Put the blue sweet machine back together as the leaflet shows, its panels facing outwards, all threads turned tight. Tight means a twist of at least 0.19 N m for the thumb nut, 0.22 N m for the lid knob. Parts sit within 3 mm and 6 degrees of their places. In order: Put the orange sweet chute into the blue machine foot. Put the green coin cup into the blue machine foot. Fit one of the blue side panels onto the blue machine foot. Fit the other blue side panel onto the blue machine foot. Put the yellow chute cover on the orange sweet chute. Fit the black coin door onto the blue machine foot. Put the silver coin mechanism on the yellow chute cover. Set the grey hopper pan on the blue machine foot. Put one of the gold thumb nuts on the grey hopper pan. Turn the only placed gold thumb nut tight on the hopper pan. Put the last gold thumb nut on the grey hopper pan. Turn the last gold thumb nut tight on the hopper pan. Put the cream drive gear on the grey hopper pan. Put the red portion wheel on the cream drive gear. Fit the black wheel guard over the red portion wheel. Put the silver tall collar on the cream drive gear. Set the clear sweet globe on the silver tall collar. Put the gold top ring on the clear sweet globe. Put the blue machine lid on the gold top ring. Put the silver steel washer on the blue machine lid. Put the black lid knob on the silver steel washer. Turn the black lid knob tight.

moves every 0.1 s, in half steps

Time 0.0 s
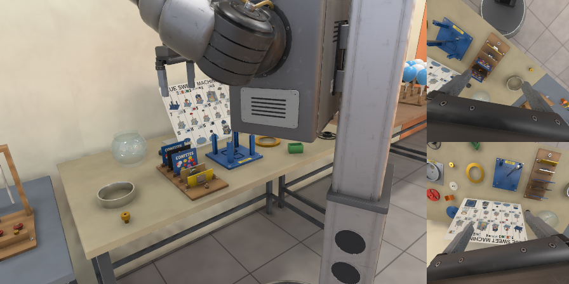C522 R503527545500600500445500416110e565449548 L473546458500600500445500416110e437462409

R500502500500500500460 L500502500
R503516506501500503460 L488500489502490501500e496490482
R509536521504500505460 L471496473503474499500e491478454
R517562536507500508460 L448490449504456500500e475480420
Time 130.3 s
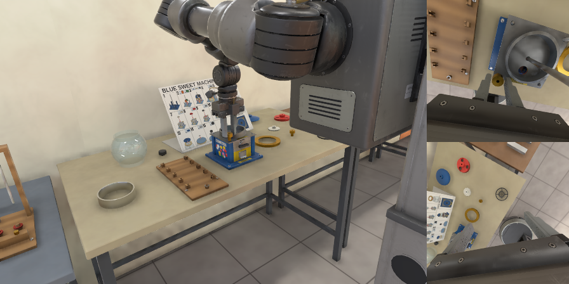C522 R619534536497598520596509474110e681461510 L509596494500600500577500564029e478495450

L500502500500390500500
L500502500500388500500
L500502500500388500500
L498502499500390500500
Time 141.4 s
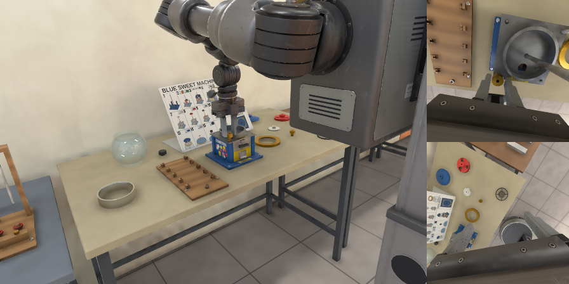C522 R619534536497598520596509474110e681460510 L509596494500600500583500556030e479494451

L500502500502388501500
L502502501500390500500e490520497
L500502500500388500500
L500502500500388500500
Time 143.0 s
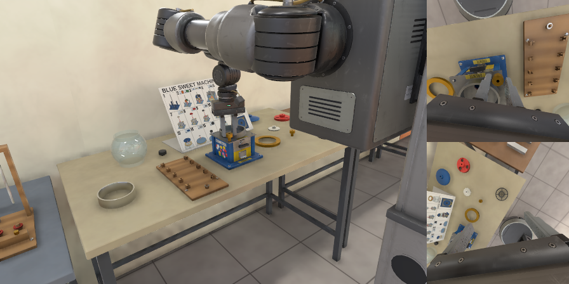C522 R619534536497598520596509474110e681461510 L509596494500600500402500479030e475504449

hold
hold
L501502498500502500471
hold
hold
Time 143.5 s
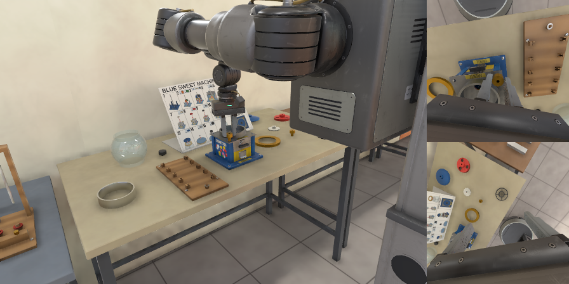C522 R619534536497598520596509474110e681461510 L509596494500600500402500479024e475504449

L500502500
L500502500500506500500
L500502500500542500500
L500502500500580500500
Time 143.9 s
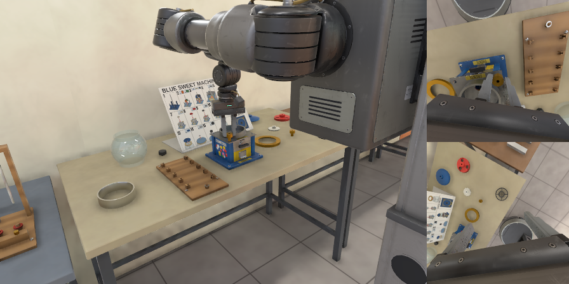C522 R619534536497598520596509474110e681461510 L509596494500600499401500489024e475504449

L500502500500604500500
L500502500500610500500e508470502
L500502500500612500500
L500502500500610500500
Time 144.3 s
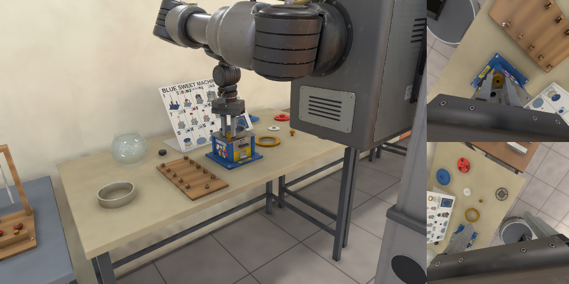C522 R619534536497598520596509474110e681461510 L509596494500600500418500557024e477499450

L500502500500610500500
L500502500500610500500e513472505
L500502500500610500500
L500502500500612500500
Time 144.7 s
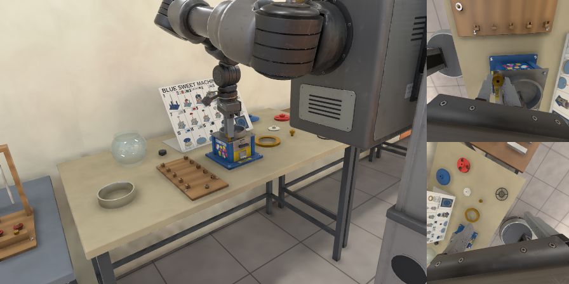C522 R619534536497598520596509474110e681460510 L509596494500600500479500598024e479494451

L500500500500610500500
L500500500500610500500e517470502
L500500500500610500500e513486505
L500500500500612500500
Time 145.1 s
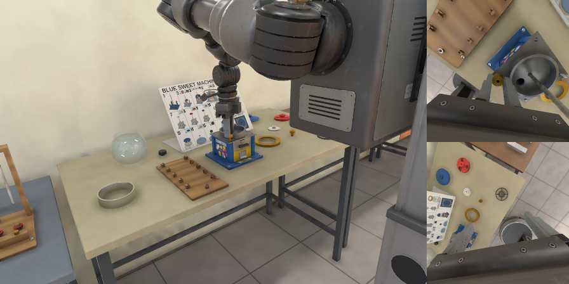C522 R619534536497598520596509474110e681461510 L509596494500600500552500586024e481490451

L500500500500612500500e496500498
L500500500500612500500
L500500500500610500500e496502498
L500500500502604501500
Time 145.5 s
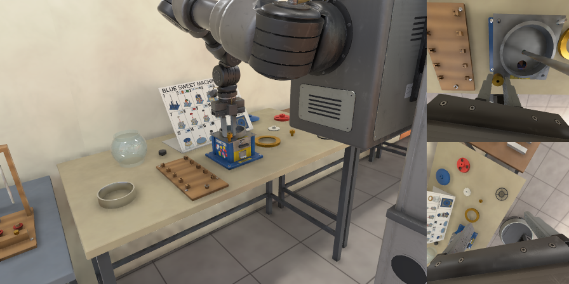C522 R619534536497598520596509474110e681460510 L509596494500600500596500527024e482490451

L500500500502570501500
L500500500500530500500
hold
hold
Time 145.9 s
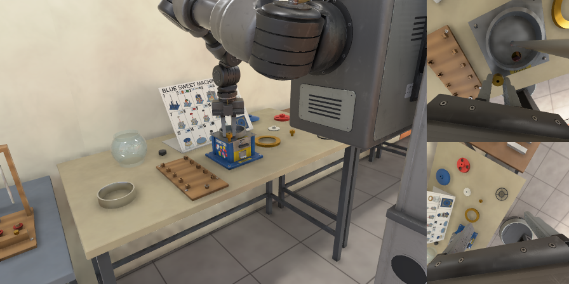C522 R619534536497598520596509474110e681460510 L509596494500600500600500496024e482489451

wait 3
L500498500
hold
hold
L500498500500500500510
L500498500500500500506
hold
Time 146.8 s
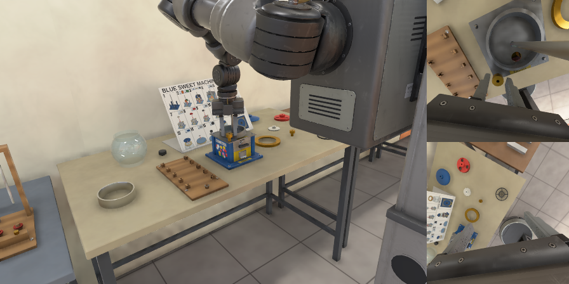C522 R619534536497598520596509474110e681460510 L509595494500600500600500496034e482489451

hold
hold
hold
L500504500500478500500
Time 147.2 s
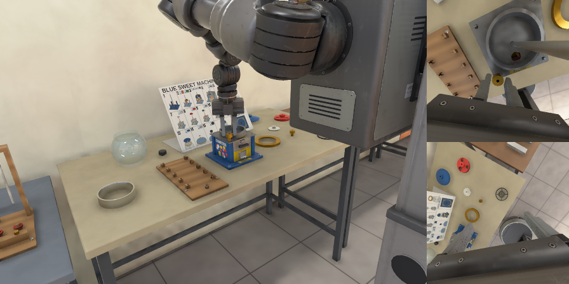C522 R619534536497598520596509474110e681460510 L509595494500600500600500497030e482489451

L500502500500438500500
L500502500500404500500
L498502499500392500500
L498504499500390500500
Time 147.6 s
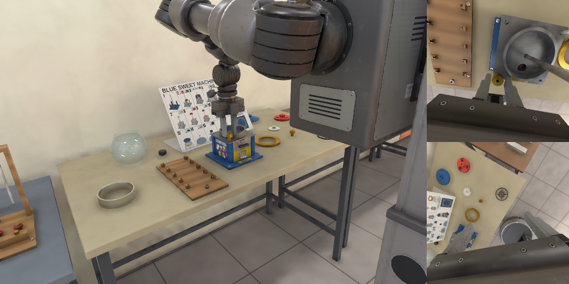C522 R619534536497598520596509474110e681460510 L509595494500600500583500556030e479493451

L500502500500390500500
L500502500500388500500
L501502498500390500500e494520499
L500502500499390502500
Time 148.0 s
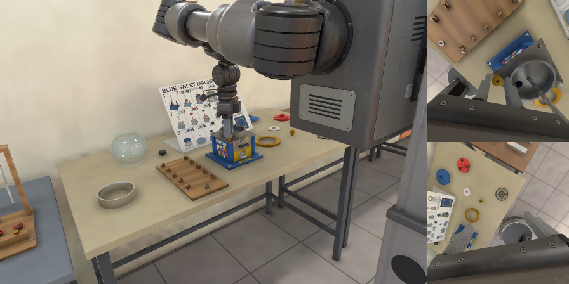C522 R619534536497598520596509474110e681460510 L509596494500600500522500598030e476498450

L501502498500390500500
L501502498500388500500
L498502499500388500500e496508498
L500502500500390500500
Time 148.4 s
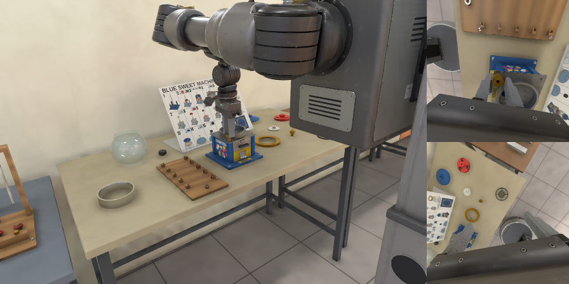C522 R619534536497598520596509474110e681461510 L509596494500600500449500586030e475502449

L502500501500392500500e502498501
L501502498500390500500e502496501
L500500500500388500500
L500502500500388500500e502498501
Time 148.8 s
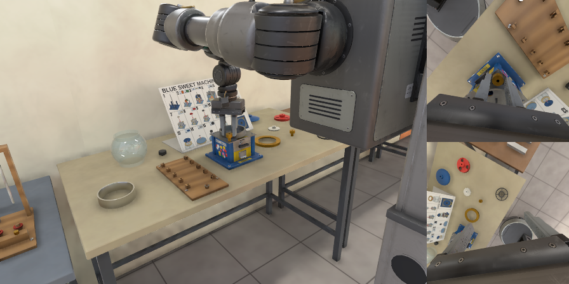C522 R619534536496598520596509474110e681461510 L509595493500600500404500528030e475502449

L500502500500390500500
L500502500500414500500
L501502498500450500500
L498502499e498500499
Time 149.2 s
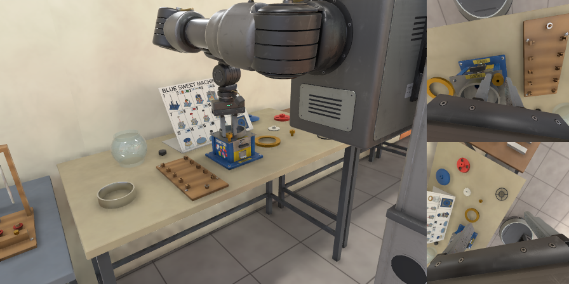C522 R619534536497598520596509474110e681460510 L509595494500600500402500479030e475504449

Le500496500
hold
hold
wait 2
L500504500
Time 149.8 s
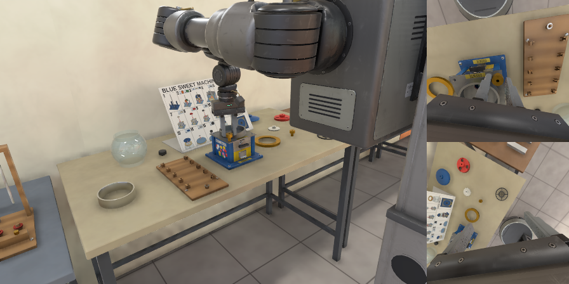C522 R619534536497598520596509474110e681460510 L509596494500600500402500479030e475503449

hold
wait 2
L500502500500500500471
hold
hold
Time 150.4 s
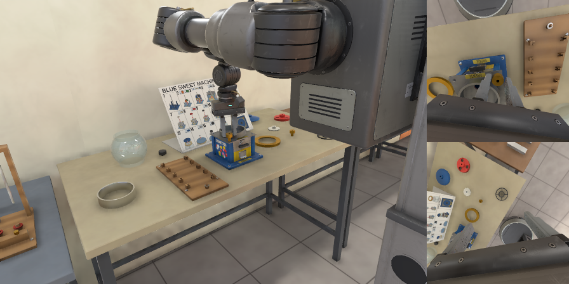C522 R619534536497598520596509474110e681460510 L509596494500600500402500479026e475504449

hold
L498502499500506500500
L498502499500542500500
L498502499500582500500e506476501
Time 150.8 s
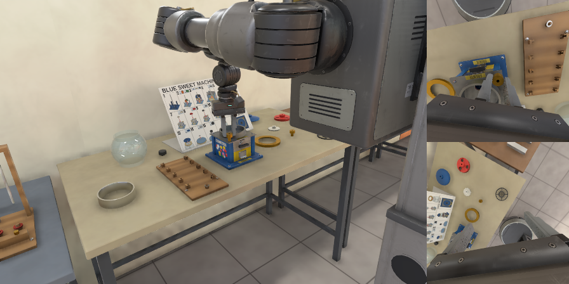C522 R619534536497598520596509474110e681460510 L509596494500600500401500488024e475503450

L498502499500606500500
L498502499500610500500
L498502499500612500500
L498502499500610500500e513472505
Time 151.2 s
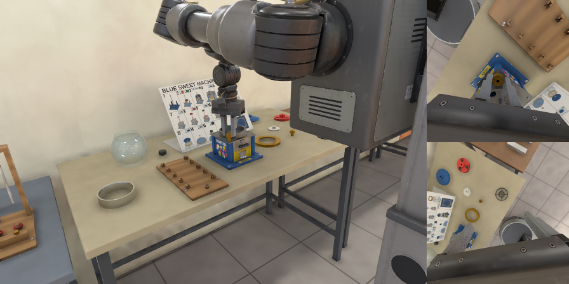C522 R619534536496598520596509474110e681461510 L509596494500600500418500558024e477498450

L498500499500610500500
L498500499499610502500
L498500499499610502500
L498500499500610500500e518472505
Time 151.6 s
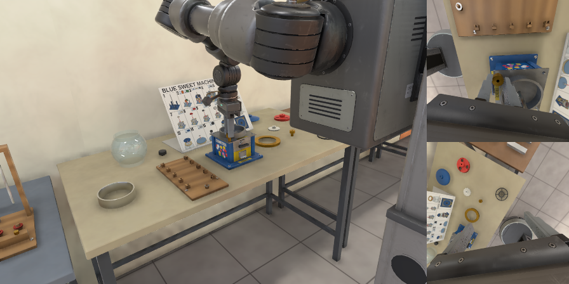C522 R619534536497598520596509474110e681460510 L509596494500600500479500598024e479493451

L498500499500612500500
L497500501500612500500e508486502
L497500501500610500500
L497500501500610500500e498502499
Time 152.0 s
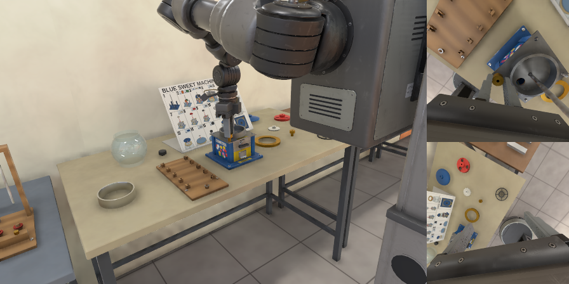C522 R619534536496598520596509474110e681460510 L509596493500600500552500585024e481490451

L497500501502610501500
L497500501502612501500e496502498
L499500502502610501500
L499500502500604500500e496502498
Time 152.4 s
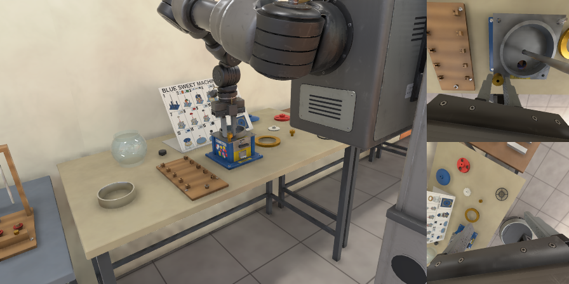C522 R619534536496598520596509474110e681460510 L509596493500600500596500527024e481490451

L499500502500570500500
hold
hold
hold
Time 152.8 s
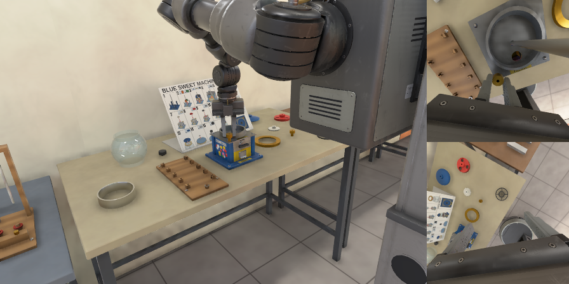C522 R619534536496598520596509474110e681461510 L509596493500600500600500496024e481490451

L499500502502500501510
L499500502502500501506
hold
hold
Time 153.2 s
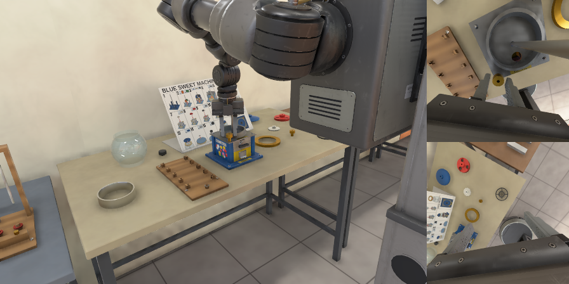C522 R619534536497598520596509474110e681461510 L509596494500600501600500496030e481490451

hold
hold
L501502498500476500500
L500502500500436500500
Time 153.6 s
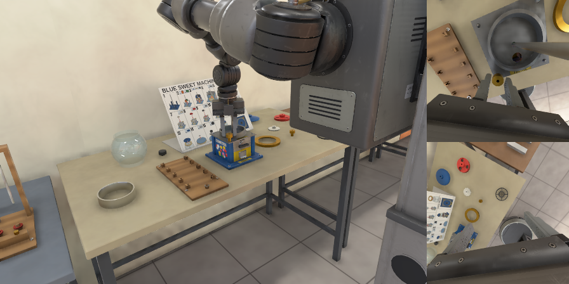C522 R619534536497598520596509474110e681461510 L509596494500600501600500506030e481490451

L500502500500404500500
L498502499500392500500
L498502499500390500500
L498502499500388500500
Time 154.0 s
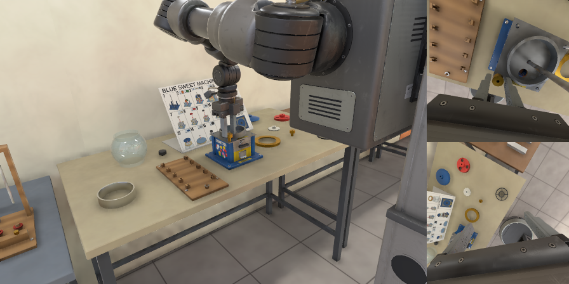C522 R619534536497598520596509474110e681461510 L509596494500600500571500571030e478496450

L501502498500390500500
L500502500500390500500e490522497
L500502500500390500500
L500502500500390500500
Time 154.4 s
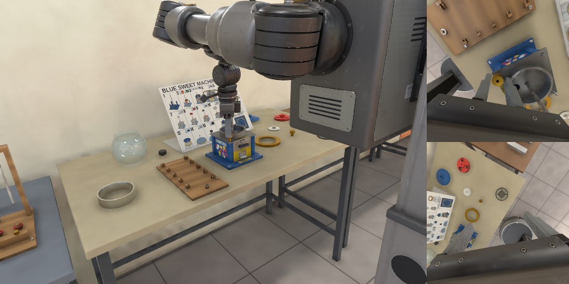C522 R619534536496598520596509474110e681461510 L509596494499600500503500600030e476501450

L501502498500388500500e496512498
L501502498500390500500e500502500
L500502500500390500500e502496501
L500502500500390500500e502496501
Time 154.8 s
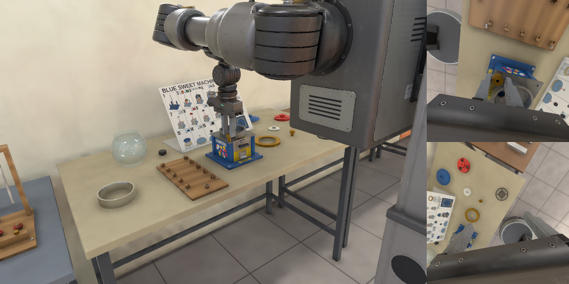C522 R619534536497598520596509474110e681461510 L509596494500600500434500575030e475502449

L500504500500388500500
L500500500500390500500e502498501
L500502500500390500500
L500500500500390500500e500506500
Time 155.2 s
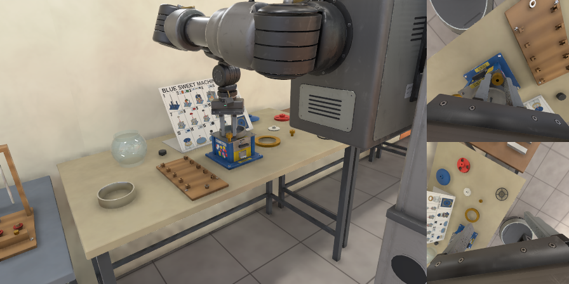C522 R619534536497598520596509474110e681460510 L509596494500600500400500510030e475502450

L501504498500410500500
L500502500500452500500
hold
hold
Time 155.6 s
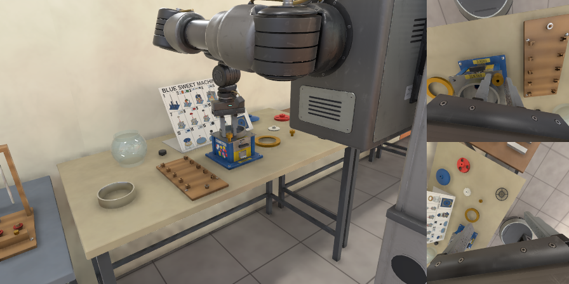C522 R619534536497598520596509474110e681461510 L509596494500600499402500479030e475504449

L500500500500500500500
hold
hold
L501502498500500500470
hold
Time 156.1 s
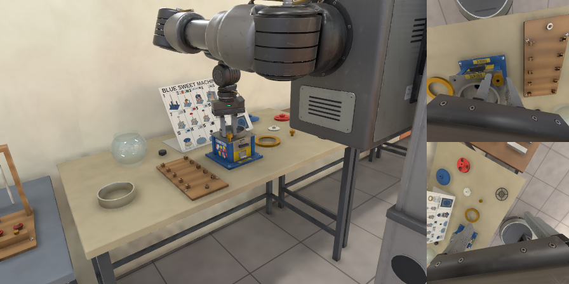C522 R619534536497598520596509474110e681461510 L509596494500600499402500479024e475504449

hold
hold
L500502500500508500500
L500502500500542500500
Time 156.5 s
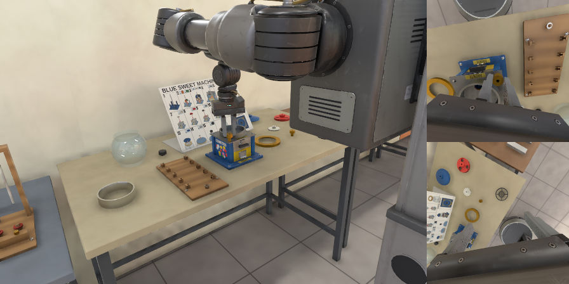C522 R619534536497598520596509474110e681461510 L509596494500600499402500483022e475504449

L500502500500582500500
L500502500500606500500
L498502499500610500500e506470501
L498502499500610500500
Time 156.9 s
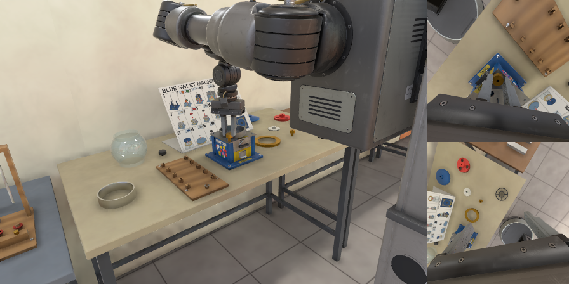C522 R619534536497598520596509474110e681461510 L509596494500600500413500550022e476501450

L498502499500610500500
L498502499500612500500
L498502499500612500500e515474506
L500502500500610500500
